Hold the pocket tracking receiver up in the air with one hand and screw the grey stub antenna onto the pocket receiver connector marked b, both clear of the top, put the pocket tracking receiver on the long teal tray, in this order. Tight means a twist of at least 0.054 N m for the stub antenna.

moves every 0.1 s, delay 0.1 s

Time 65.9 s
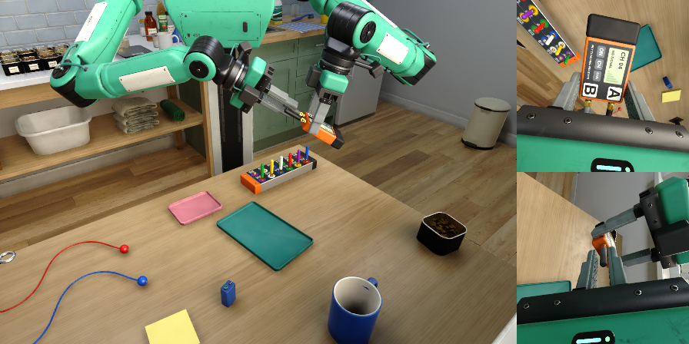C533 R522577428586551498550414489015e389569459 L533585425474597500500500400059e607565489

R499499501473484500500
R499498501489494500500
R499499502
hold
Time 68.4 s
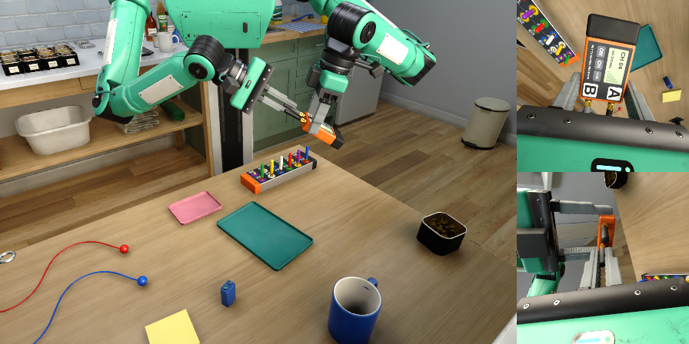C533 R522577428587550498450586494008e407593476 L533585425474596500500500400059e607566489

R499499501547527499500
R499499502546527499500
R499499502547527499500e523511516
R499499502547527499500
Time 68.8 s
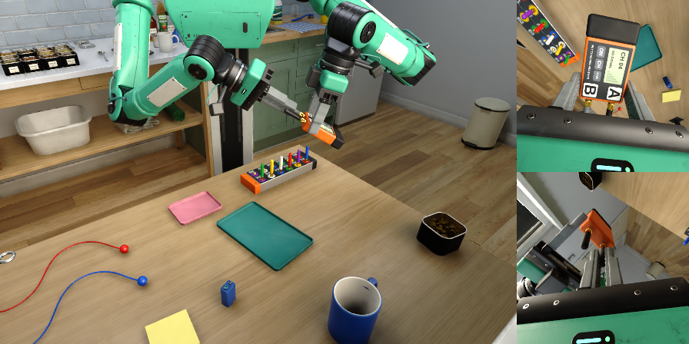C533 R522577428586550498464565567008e415597482 L533585425474596500500500400059e607566489

R499499501547527499500
R499499501547527499500
R499499501543525499500
R499499501527516499500
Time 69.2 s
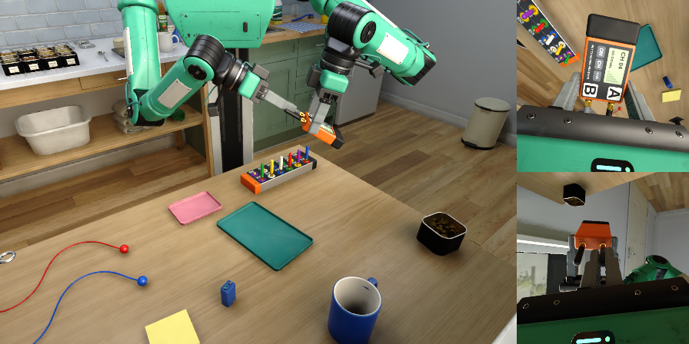C533 R522577428586551498499505600008e425601488 L533585425474596500500500400059e607566489

R499498501510506500500
R498498501
hold
R499499501497499500510
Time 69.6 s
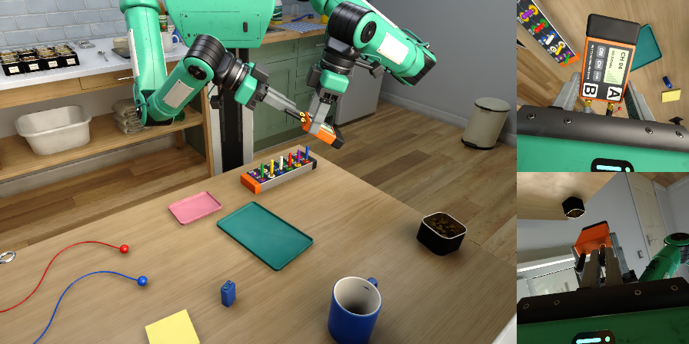C533 R522577428586551498509489599008e426601489 L533585425473596500500500400059e606566489

R499499501483490500507
R499499502467481501500e484495488
R498499501459476501500
R498499501457475501500
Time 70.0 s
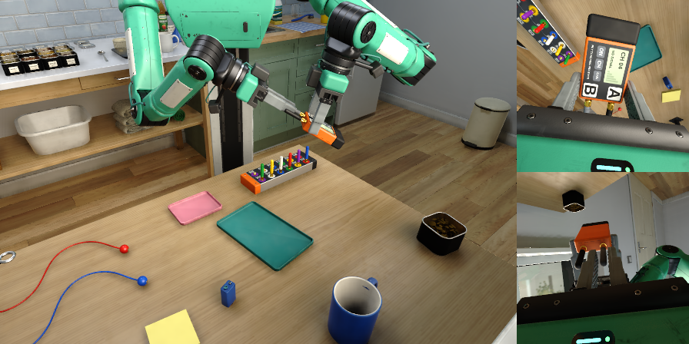C533 R522577428586551498491520598015e420600485 L533585425474597500500500400059e607566489

R499499501457475501500
R499499502457475501500
R499499502457475501500
R499499501458475501500
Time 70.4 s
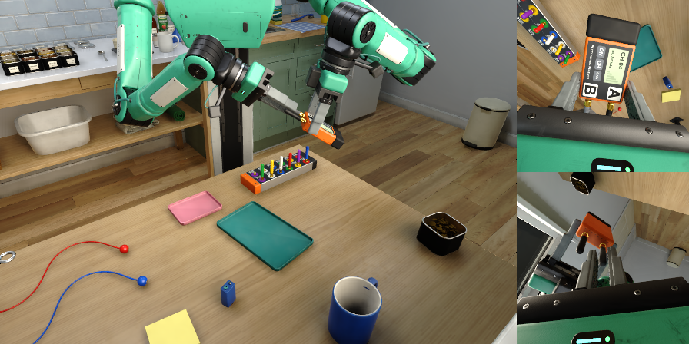C533 R522577428586551498460571558015e411595479 L533585425474597500500500400059e607566489

R499498501458475501500e486489488
R498499501461477501500
R499499502475485500500
R499499501
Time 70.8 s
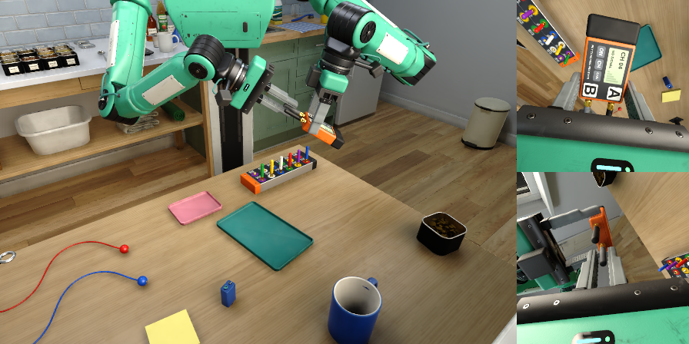C533 R522577428586551498449586495015e405591474 L533585425474597500500500400059e607565489

R499499501498499500500
hold
R499499502503502500485
R499499502519511499500
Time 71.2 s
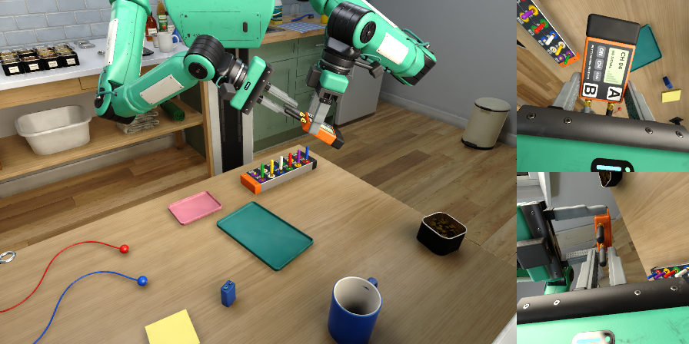C533 R522577428586551498449586491015e405591474 L533585425474597500500500400059e607565489

R499499502536521499500
R499499501545526499500
R499499501494497500500
hold
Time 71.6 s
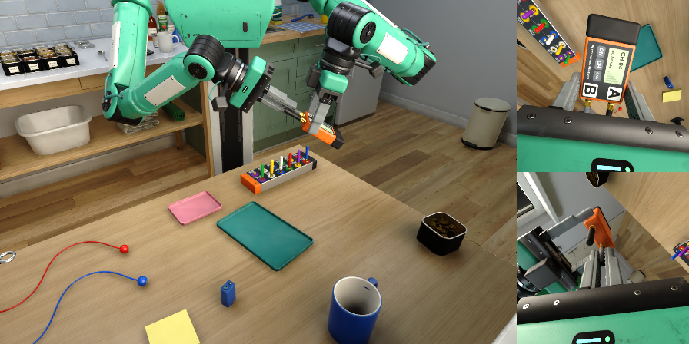C533 R522577428586550498455579542008e409594477 L534585425474596500500500400059e607565489

hold
hold
hold
R499499502510506500500
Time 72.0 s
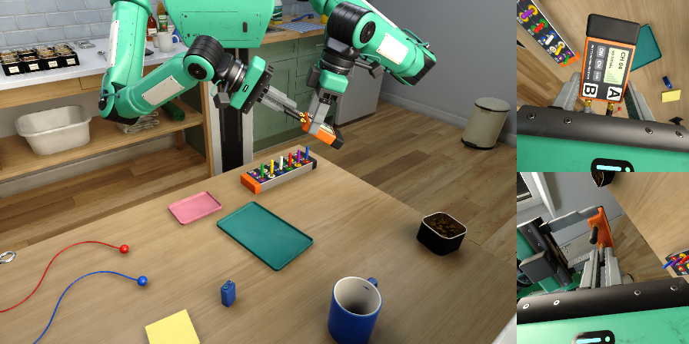C533 R522577428587550498451586515008e407593476 L533585425474597499500499400059e607565489

R499499502521512500500
R499499501527515499500
R499499501526515499500
R499499501516510500500
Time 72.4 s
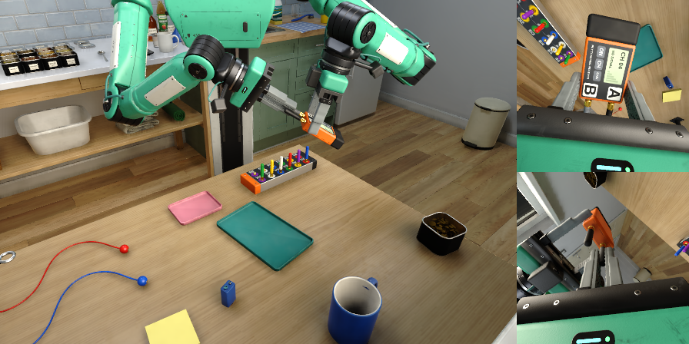C533 R522577428587550498457577547008e411595479 L533585425474597500500500400059e607565489

R499499501506504500500
hold
hold
R499499501500500500511
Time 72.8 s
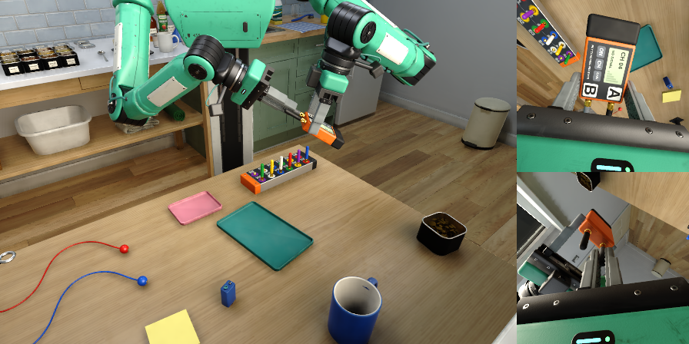C533 R522577428587550498460572557008e411596479 L533585425474597500500500400059e606565489

hold
hold
hold
Le503494498
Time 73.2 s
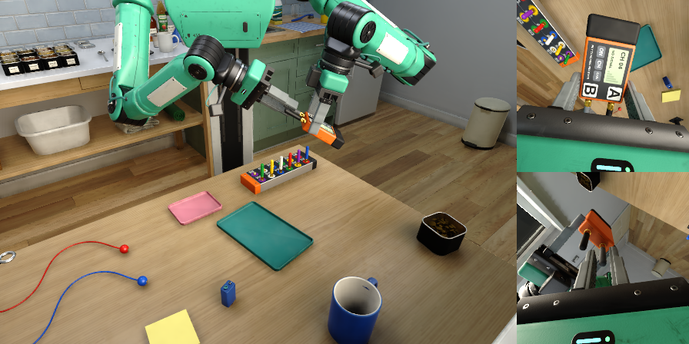C533 R522577428586550498460572557019e411596479 L533585425474597499500499400059e607565489

Le509483497
L498498501e513475496
Le513472496
Le511473496
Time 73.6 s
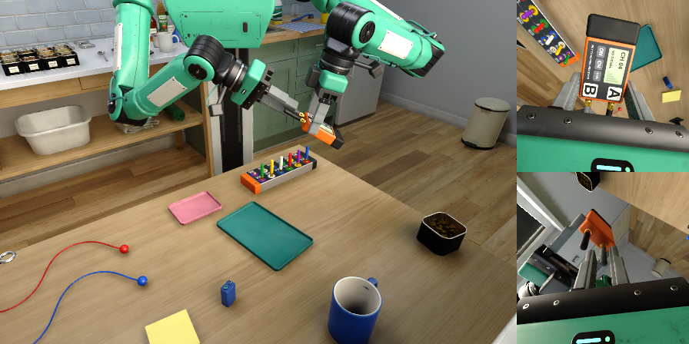C533 R522577428586550498460572557019e411596479 L533585425474597500500500400059e611557488

Le510473496
R498499502 Le509475497
R494496502 L501499501
R488493502 L503500501
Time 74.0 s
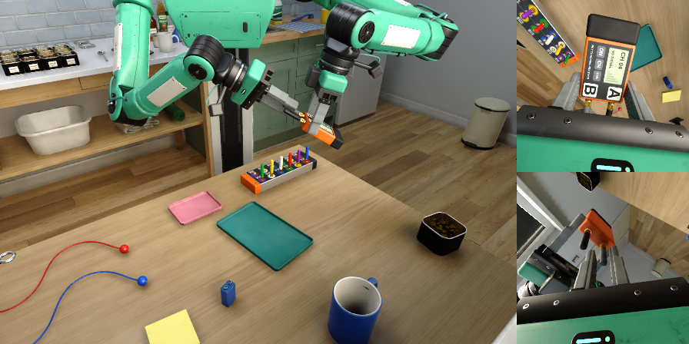C533 R522576429586550498460572557019e411595479 L534585425474597499500500400059e615547487

R479488501e490499499 L505503501500501499500
R471483501e485498498 L505505499499502499500
R465479502e480496497 L498510495497506496500
R463478502e478495496 L489515491495511493500
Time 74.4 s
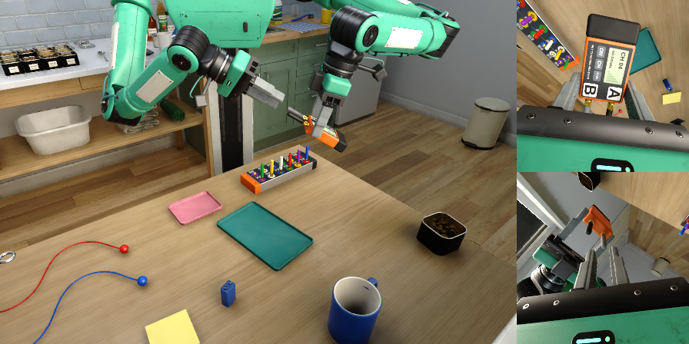C533 R511570429586550498460572557019e404595479 L535588424476597499496498400059e615548487

R464479502 L478520485492516490500
R467481502 L470523480491520487500
R476486502 L465524479491523485500
R485491502 L464524479492524484500
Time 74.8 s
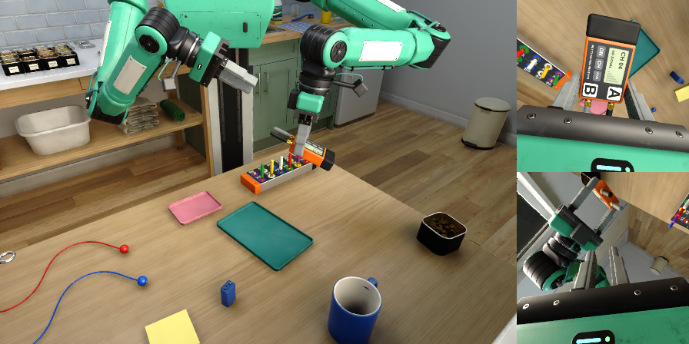C533 R498563429586550498460572557019e396593478 L525598416492599493468491406059e603552475

R493495502 L465525479493524484500
L466524479494523484500e456501468
L470526483495520486500
L476528486496516488500
